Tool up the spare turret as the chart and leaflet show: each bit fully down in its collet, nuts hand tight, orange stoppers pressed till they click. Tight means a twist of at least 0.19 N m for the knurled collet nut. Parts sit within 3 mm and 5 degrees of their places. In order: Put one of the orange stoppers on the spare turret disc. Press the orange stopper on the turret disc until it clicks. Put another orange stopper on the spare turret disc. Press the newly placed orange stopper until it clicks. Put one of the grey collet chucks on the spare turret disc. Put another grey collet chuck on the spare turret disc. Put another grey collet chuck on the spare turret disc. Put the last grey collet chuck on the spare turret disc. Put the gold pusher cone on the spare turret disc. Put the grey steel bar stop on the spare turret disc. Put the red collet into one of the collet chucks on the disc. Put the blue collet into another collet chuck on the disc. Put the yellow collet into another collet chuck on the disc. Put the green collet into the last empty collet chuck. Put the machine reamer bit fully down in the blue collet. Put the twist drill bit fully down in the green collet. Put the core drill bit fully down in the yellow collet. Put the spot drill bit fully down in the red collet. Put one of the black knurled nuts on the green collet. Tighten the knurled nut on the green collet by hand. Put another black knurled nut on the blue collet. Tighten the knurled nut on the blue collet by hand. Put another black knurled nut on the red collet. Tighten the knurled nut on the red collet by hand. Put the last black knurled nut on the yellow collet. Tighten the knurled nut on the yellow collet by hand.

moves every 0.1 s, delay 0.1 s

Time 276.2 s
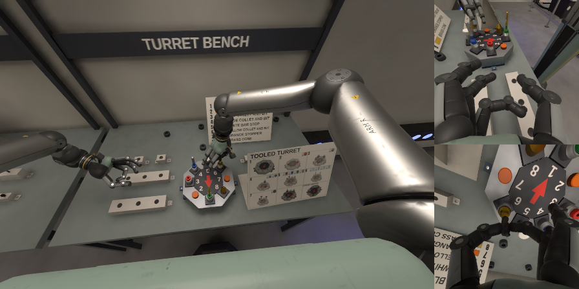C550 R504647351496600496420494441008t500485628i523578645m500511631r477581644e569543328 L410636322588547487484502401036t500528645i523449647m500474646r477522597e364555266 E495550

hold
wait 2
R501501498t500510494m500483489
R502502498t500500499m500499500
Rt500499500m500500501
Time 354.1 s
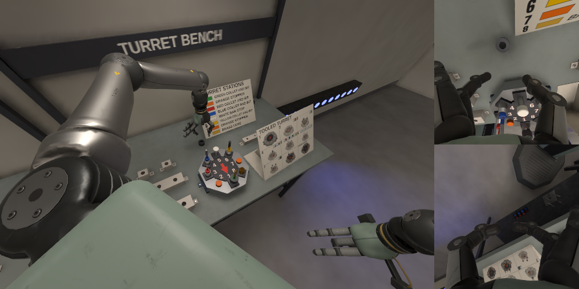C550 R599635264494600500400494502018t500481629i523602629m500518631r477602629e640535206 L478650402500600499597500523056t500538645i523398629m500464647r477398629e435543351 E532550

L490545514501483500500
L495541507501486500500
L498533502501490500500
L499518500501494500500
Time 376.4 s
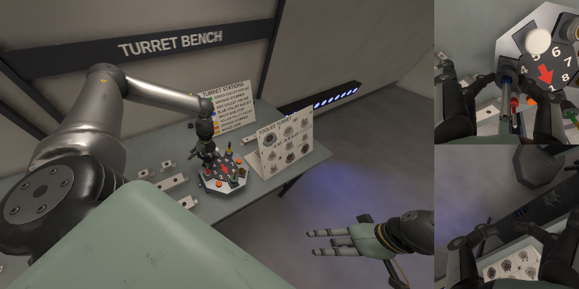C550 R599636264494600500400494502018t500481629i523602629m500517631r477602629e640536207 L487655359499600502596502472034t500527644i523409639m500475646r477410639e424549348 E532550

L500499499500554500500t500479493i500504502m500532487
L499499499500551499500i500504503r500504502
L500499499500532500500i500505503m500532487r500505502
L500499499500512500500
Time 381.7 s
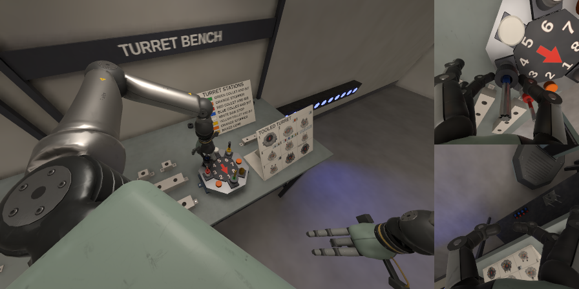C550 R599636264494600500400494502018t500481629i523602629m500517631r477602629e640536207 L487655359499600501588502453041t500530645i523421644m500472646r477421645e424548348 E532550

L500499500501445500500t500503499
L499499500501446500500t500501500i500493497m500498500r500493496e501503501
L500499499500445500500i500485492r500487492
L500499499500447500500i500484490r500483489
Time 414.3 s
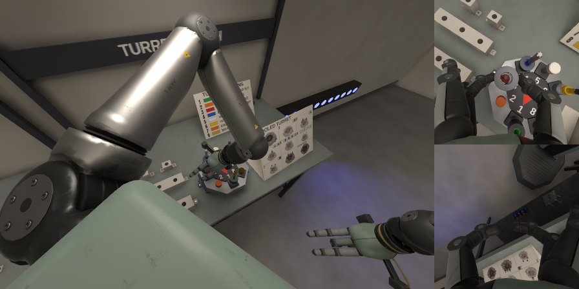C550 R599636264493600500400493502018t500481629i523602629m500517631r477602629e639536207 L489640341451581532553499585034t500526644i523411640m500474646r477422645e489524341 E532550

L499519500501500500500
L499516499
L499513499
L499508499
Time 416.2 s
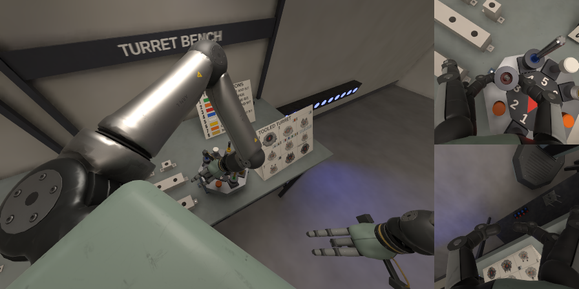C550 R599636264493600500400493502018t500481629i523602629m500517631r477602629e639536207 L489653341451581533553498585034t500526644i523411640m500474646r477422645e493535342 E532550

L499504499
L499504500
L498504500
L498504499
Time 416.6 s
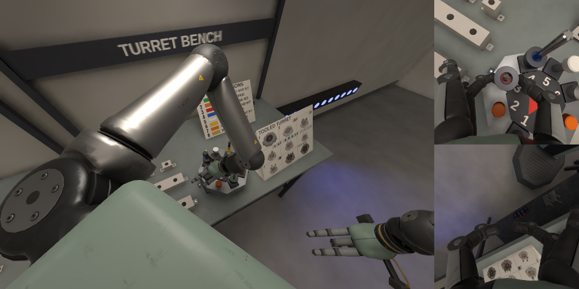C550 R599636264493600500400493502018t500481629i523602629m500517631r477602629e639536207 L489655341451581533553498585034t500526644i523411640m500474646r477422645e494536342 E532550

L499504499
L499503500
L499502500
hold
hold
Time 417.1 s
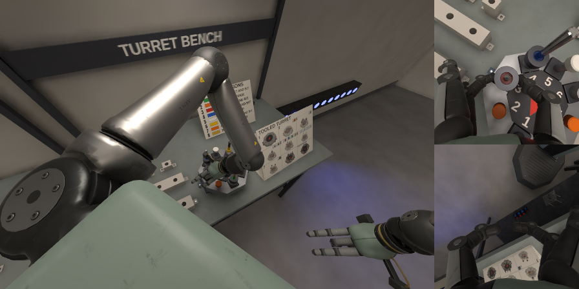C550 R599636264493600500400493502018t500481629i523602629m500517631r477602629e639536207 L489656341450580533553498585034t500526644i523411640m500474646r477422645e494537342 E532550

L499500500500500500500
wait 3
L499499500500500500500
hold
hold
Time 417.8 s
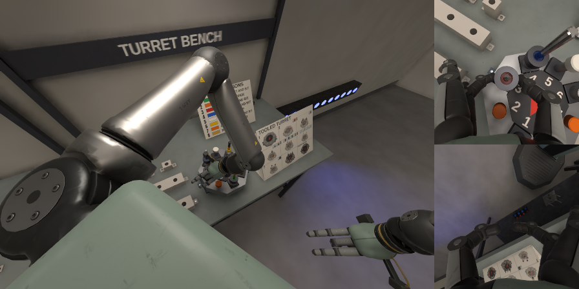C550 R599636264493600500400493502018t500481629i523602629m500517631r477602629e639536207 L489656341450580532553499585034t500526644i523411640m500474646r477422645e494537342 E532550

hold
L499501500501500499500t500480493m500531488
L499503500t500492498m500514497
L499503500501501499500t500501500m500500501
Lm500499500
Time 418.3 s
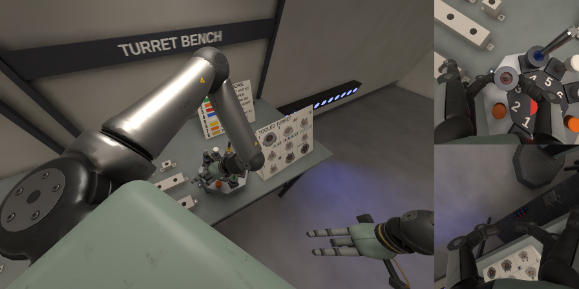C550 R599636264493600500400493502018t500481629i523602629m500517631r477602629e639536207 L489656341450580533553498585036t500527644i523411640m500473646r477422645e495538342 E532550

L498502500t500501500
L498501500499500499500t500501500
L497499500496500494500t500502500m500499500
L497498500493500488500t500504500m500498500e458490518
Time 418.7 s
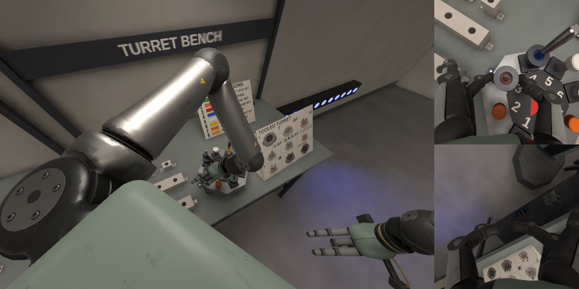C550 R599636264493600500400493502018t500481629i523602629m500517631r477602629e639536207 L489656341451581533554498584039t500528644i523411640m500471646r477422645e494538342 E532550

L496498500491500486500t500503500m500498500e442495522
L496498500490500486500i500498498r500496498e435500520
L497498500490500486500i500494495r500487493e434504515
L498498500491500486500t500502501i500494496r500486492e433507510
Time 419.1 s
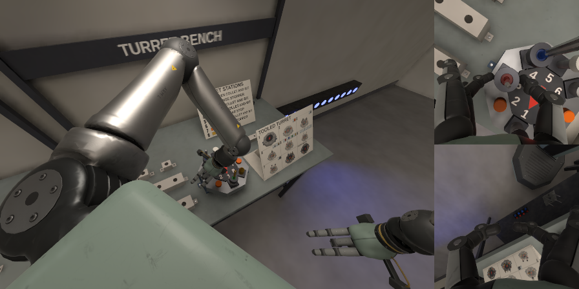C550 R599636264493600500400493502018t500481629i523602629m500518631r477602629e640536207 L489656341470593521553498585044t500531644i523411640m500469647r477419644e465535351 E532550

L498499500491500486500i500487490r500487491e432511505
L497499500491500486500i500489491r500489492e433515499
L497498500491500486500i500495496r500490493e434516494
L497498500491500487500i500495496r500493495e440517490
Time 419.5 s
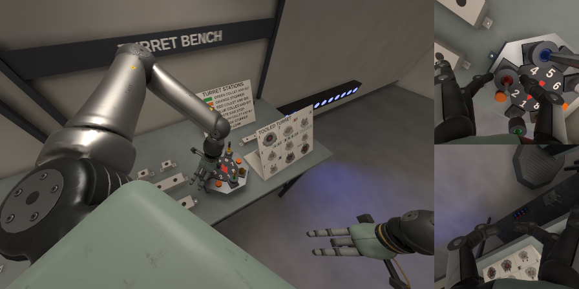C550 R599636264493600500400493502018t500481629i523602629m500518631r477602629e640536207 L489655341488599509553499585046t500533645i523402633m500469647r477405635e443539352 E532550

L498499500495500491500
hold
Lr500499499
hold
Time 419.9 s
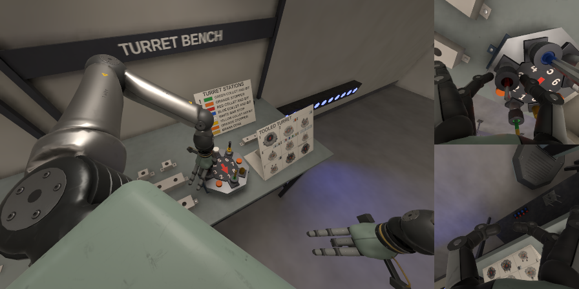C550 R599635264494600500400494502018t500481629i523602629m500517631r477602629e640536207 L489655342501600502553498585046t500533645i523399630m500469647r477399631e427544348 E532550

hold
hold
hold
L499499498
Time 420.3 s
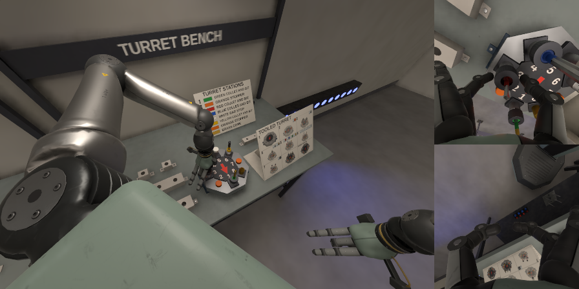C550 R599636264493600500400493502018t500481629i523602629m500517631r477602629e640536207 L489655341501600502553498585046t500533645i523399630m500469647r477399631e426544348 E532550

L499499498
hold
hold
hold
hold
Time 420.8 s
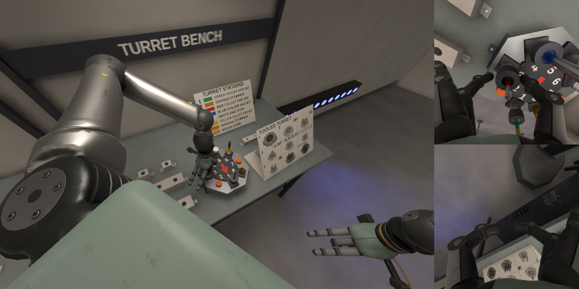C550 R599636264494600500400494502018t500481629i523602629m500517631r477602629e640536207 L488655341501600502553498585046t500533645i523399630m500469647r477399631e426544348 E532550

L499500499500499500500e498505500
L500500499500496500500e498508500
L500500499500491500500e498507500
L500499500500475500500
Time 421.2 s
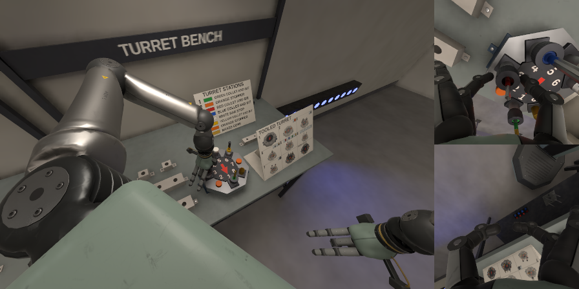C550 R599636264494600500400494502018t500481629i523602629m500517631r477602629e640536207 L489655341501600501549498587046t500533645i523399630m500469647r477399631e425546348 E532550

L499498500500462500500
L499499499500472500500
L500499499500490500500
hold
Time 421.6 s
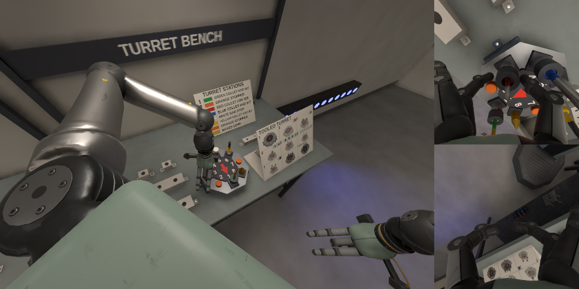C550 R599636264494600500400494502018t500481629i523602629m500517631r477602629e640536207 L488655341500600501512499599046t500533645i523399630m500469647r477399631e424548348 E532550

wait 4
L500499500
hold
hold
hold
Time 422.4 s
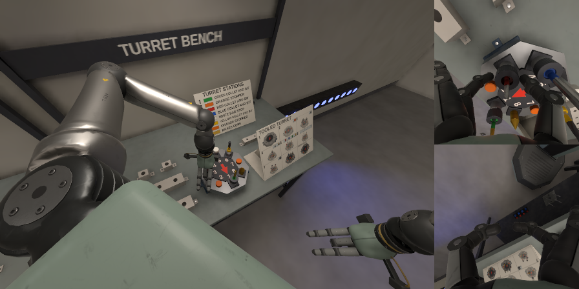C550 R599636264494600500400494502018t500481629i523602629m500517631r477602629e640536207 L489655341500600501512499599045t500532645i523399630m500469647r477399631e425548348 E532550

Lt500496500m500503500
Lt500495500m500505500
L499499499500502500500t500495500m500505500
L499499499500505500500t500495500m500505500
L499500499500515500500t500494499i500499499m500509498r500499499
L499500499500530500500t500481494i500502501m500528489r500502501
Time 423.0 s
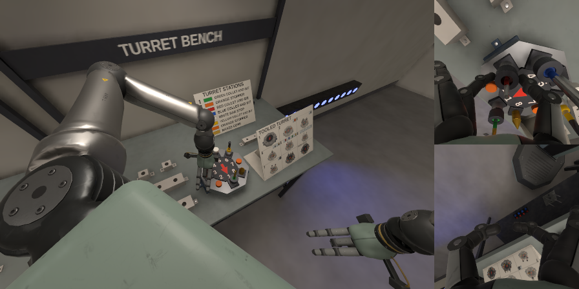C550 R599636264494600500400494502018t500481629i523602629m500518631r477602629e640536207 L489655341500600501523499597038t500529645i523399631m500473647r477399631e425548348 E532550

L499500499500541500500t500470487i500505504m500542478r500505504
L499500499500544500500t500472488i500507505m500540480r500506505
L500500499500544500500t500473489i500505504m500538482r500505504
L500500499500545500500t500475490i500503502m500537483r500504503
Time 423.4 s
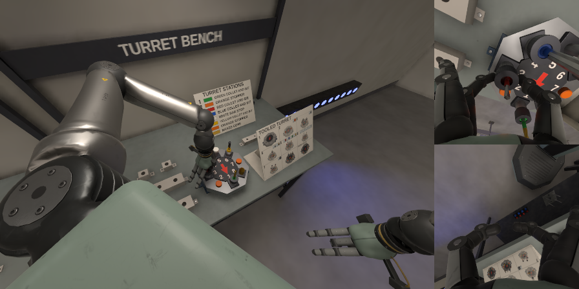C550 R599636264494600500400494502018t500481629i523602629m500518631r477602629e640536207 L489655341501600501570499571035t500527644i523408638m500475646r477407637e425548348 E532550

L499500499500544500500t500476491i500501501m500536484
L499500499500544500500r500503502
L500500499500544499500i500502501
L500501499500544499500i500501501
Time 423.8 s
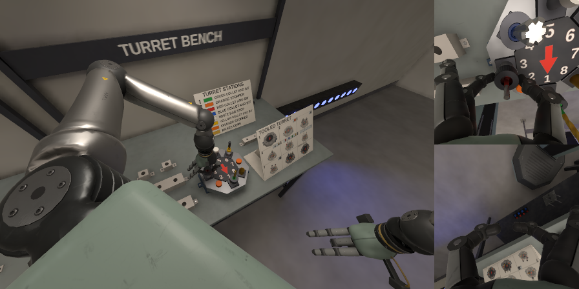C550 R599636264494600500400494502018t500481629i523602629m500517631r477602629e640536207 L489656341501600500600499504035t500527644i523411640m500474646r477411640e425547348 E532550

L499500499500545500500i500502501r500501500
L500500499500545500500t500477492i500502501m500535485r500501501
L500500499500542500500r500503501
L500500499500528500500i500503501r500504502
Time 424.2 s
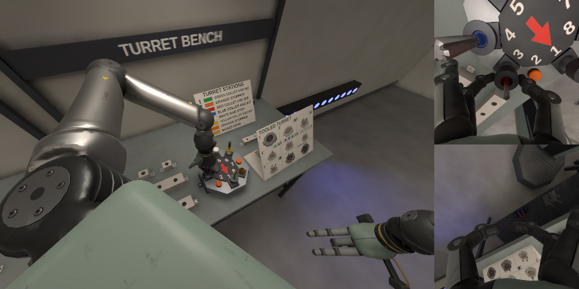C550 R599636264494600500400494502018t500481629i523602629m500518631r477602629e640536207 L489656341501600500585499448035t500527644i523413641m500474646r477412640e425546348 E532550

hold
Li500504502r500504502
Li500505503r500504502
Lt500481494i500504502m500529489
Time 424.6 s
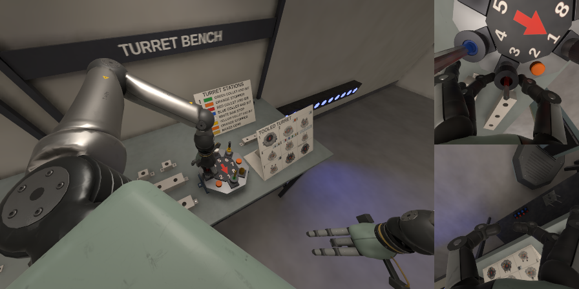C550 R599636264494600500400494502018t500481629i523602629m500518631r477602629e640536207 L489656341500600500576500435035t500527644i523418643m500474646r477418643e426546348 E532550

Lt500493498i500500499m500512497r500499500
L500500499500499499500t500501500i500497498m500500501r500497499
L500500499500496499500m500500501e497506499
L500500499500492500500t500501500m500500499r500499499e499508500
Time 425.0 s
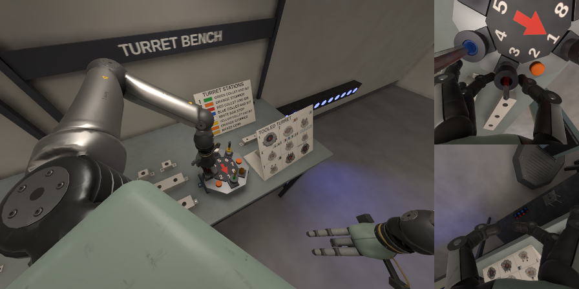C550 R599636264494600500400494502018t500481629i523602629m500517631r477602629e640536207 L489655341501600500577499436039t500528644i523417643m500472647r477416643e425546348 E532550

L499500499500478500500t500501500m500501499
L500499499500462500500t500503500m500499499
L499499498500455500500m500498500
L499499499500454500500
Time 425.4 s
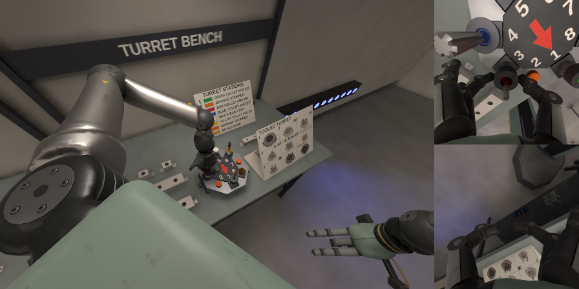C550 R599637264494600500400494502018t500481629i523602629m500517631r477602629e640536207 L489656341501600500596499471041t500530644i523417642m500471646r477416642e424549348 E532550

Re500501501 L500499499500453500500i500496498r500497498e500502500
L500499499501453500500t500501500i500489493m500499500r500490493
L500498499501453500500i500486491r500487491
L499499499500453500500t500501500i500488492r500489492
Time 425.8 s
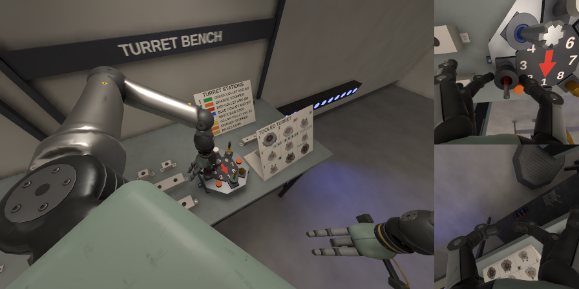C550 R599636264494600500400494502018t500481629i523602629m500517631r477602629e640536207 L489656341501600501592499539044t500531644i523410639m500470646r477410638e423551348 E532550

L499499500500453500500i500491493r500492494e500501501
L499499500500453500500r500494496e503496502
L500498499500453500500i500498498r500496497
L500498499500456500500i500496496r500498498
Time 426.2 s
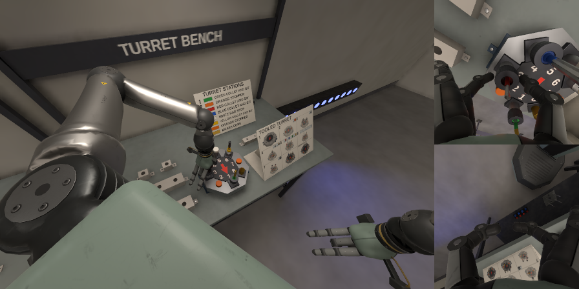C550 R599636264494600500400494502018t500481629i523602629m500518631r477602629e640536207 L489655341501600501536499593045t500532644i523401632m500470646r477398630e423551348 E532550

L499499499500471500500i500496496r500499499
hold
Li500498498
hold
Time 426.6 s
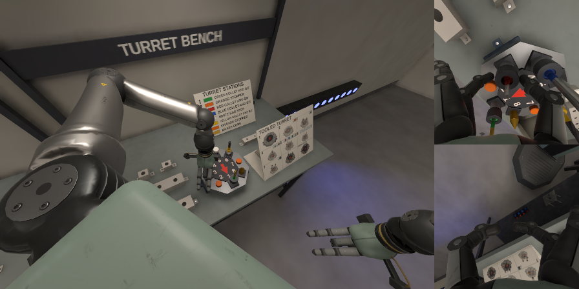C550 R599636264494600500400494502018t500481629i523602629m500517631r477602629e640536207 L489655341500600501511499599045t500532644i523401633m500470646r477397629e423551347 E532550

Li500496497m500501500
Lt500496500m500504500
L500500499501501500500
L500500499501503500500m500504500
L499499499500508500500t500501500m500501500
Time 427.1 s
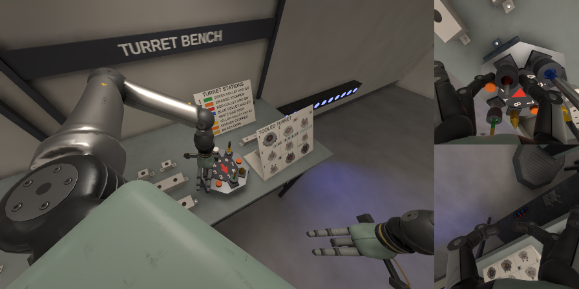C550 R599636264494600500400494502018t500481629i523602629m500517631r477602629e640536207 L489655341500600502513498599039t500529644i523398630m500473646r477397629e423552348 E532550

L499499499500522500500t500489497i500502502m500517495r500503502e503496500
L500499499500537500500t500476492i500505504m500535485r500506505
L500499499500545500500t500466485i500506505m500546473r500506505
L500499499500547500500t500468486i500506505m500545475r500506505
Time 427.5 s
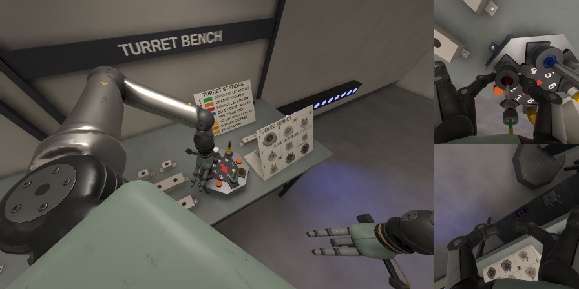C550 R599636264494600500400494502018t500481629i523602629m500517631r477602629e640536207 L489655341501600501558499582035t500528644i523402633m500475646r477402633e423550348 E532550

L500499499500547500500i500506505m500544476r500506505e502496501
L500498499500547500500t500470488i500506505m500543477r500507505
L500498499500547500500t500471488i500506504m500542478r500507504
L500498499500547500500t500472489m500542479r500507504e503495501
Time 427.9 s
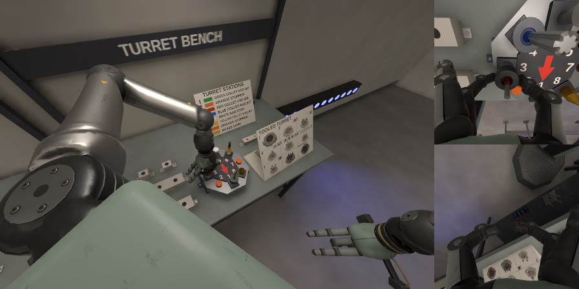C550 R599636264494600500400494502018t500481629i523602629m500518631r477602629e640536207 L489655341501600501597499525034t500527644i523409639m500475646r477410639e424549348 E532550

L500498499500547500500i500503502m500541479r500507504
L500498499500547500500i500505503r500507504
L500498499500546500500m500541480r500507504e502495501
L500498499500545499500
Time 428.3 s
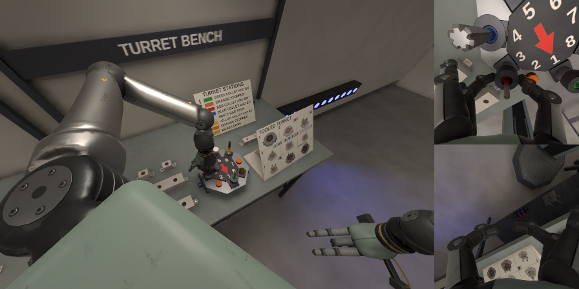C550 R599636264494600500400494502018t500481629i523602629m500518631r477602629e640536207 L489655341501600500594500465034t500527644i523413641m500475646r477417643e424548348 E532550

L500498499500530500500t500473490i500502501m500540480r500504502
L500498499500511500500
Lt500474490i500502501m500540481
Li500502501m500539481
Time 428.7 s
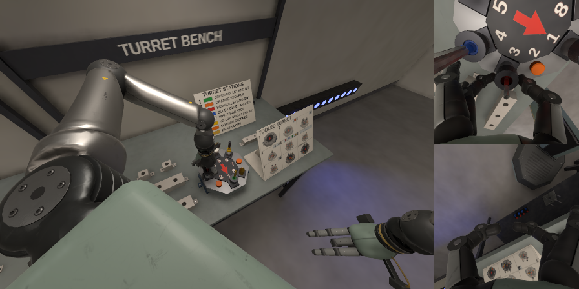C550 R599636264494600500400494502018t500481629i523602629m500517631r477602629e640536207 L489655341500600500575500434034t500527644i523416643m500475646r477422645e425547348 E532550

Li500502501
Lt500475491i500502501
hold
L501497498
hold
Li500501500m500538482
hold
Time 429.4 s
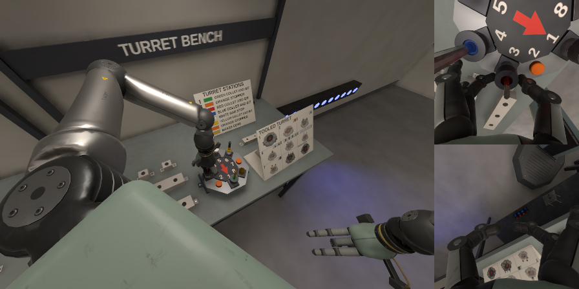C550 R599636264494600500400494502018t500481629i523602629m500517631r477602629e640536207 L489655341500600500576500435034t500527644i523420644m500475646r477422645e425547348 E532550

Lt500476491i500502500m500537483
Lt500486496i500501500m500522493
Lt500499500i500499500m500502500
L500497499500498500500t500501500m500500499
L500498499500495500500m500500499
L499499499500486500500t500501499
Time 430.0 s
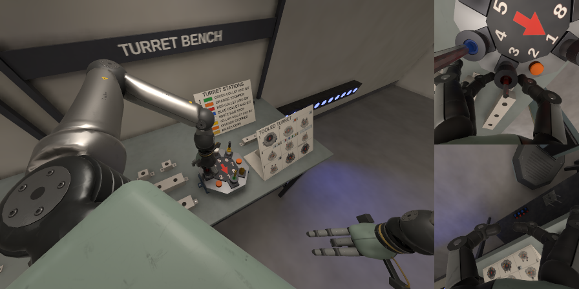C550 R599636264494600500400494502018t500481629i523602629m500517631r477602629e640536207 L489655341501600500577500436039t500528644i523419644m500472647r477422645e425547348 E532550

L499499499500470500500t500501500m500501500e499499500
L499499499500458500500t500503500m500499500
L499500499500454500500
L499500499500453500500
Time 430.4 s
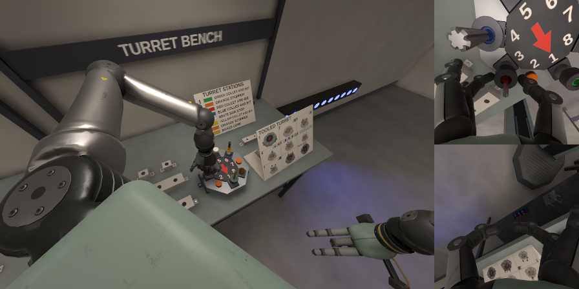C550 R599636264494600500400494502018t500481629i523602629m500517631r477602629e640536207 L489655341501600500599499487042t500530644i523419644m500470646r477422645e424548348 E532550

L499499499500452500500i500496498m500499500r500496498
Re500501501 L499499499500454500500i500488492r500486492e500502500
L500500499501453500500t500501500i500484490r500483490
L500499499501453500500t500502501i500487491r500487491
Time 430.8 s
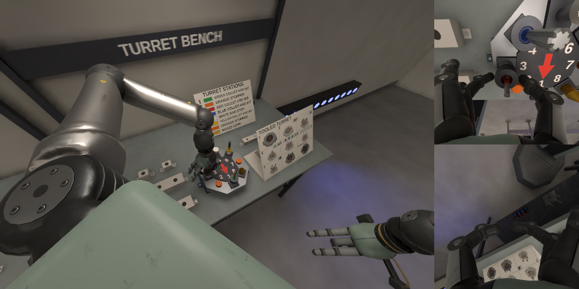C550 R599636264494600500400494502018t500481629i523602629m500517631r477602629e640536207 L489654341501600500588499547043t500531644i523412640m500470646r477414641e423549348 E532550

L500499499500453500500i500490492r500488491
L499499499500453500500e502501501
L499500499500453500500i500493494r500494495
L500499499500462500500
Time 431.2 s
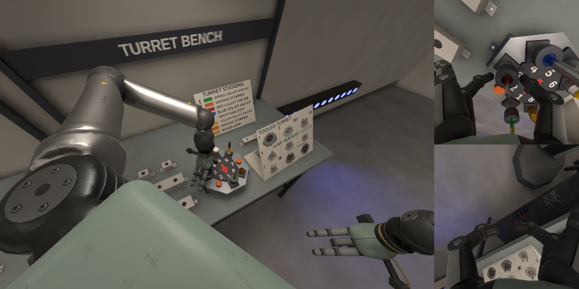C550 R599636264494600500400494502018t500481629i523602629m500517631r477602629e640536207 L489655341500600501537499593045t500533645i523403634m500470646r477400631e423551348 E532550

L499500499500480500500i500496496
Li500498498r500499499
hold
hold
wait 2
